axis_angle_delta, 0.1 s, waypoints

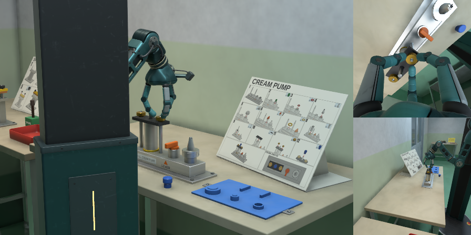R 189 -319 1027, 0 0 -100, -48 88 0, 28, tips 0 -24 152, 18 10 152, -20 12 152. Base. Camera -1422 312 1397, 90 -38 -22, -39 -92 0

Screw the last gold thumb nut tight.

position: -1.9 0.2 1.3; rotation: -0.27 -0.12 0.96 0.2; gripper: 4.3; thumb: 0.0 -0.5 0.0; index: 0.9 0.5 0.0; middle: -0.6 0.3 0.1
base: 0.0 0.0 0.0
